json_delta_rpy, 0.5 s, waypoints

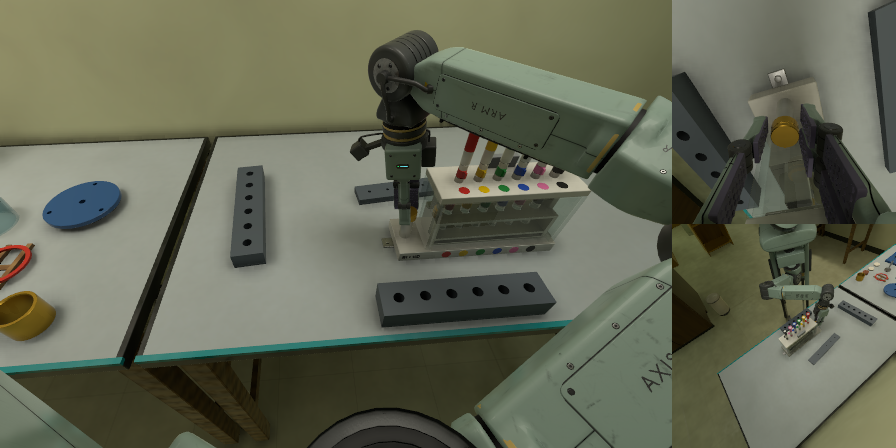R 656 101 95, 4 -17 -99, 97 23 0, 32. Base. Head 26 46. Camera 228 35 482, 62 30 -72, 44 -90 0

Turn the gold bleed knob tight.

{"arm": {"position": {"x": -7.1, "y": -6.1, "z": -0.3}, "rotation": {"roll": 0.0, "pitch": -0.2, "yaw": 60.1}, "grip": 0.21}}
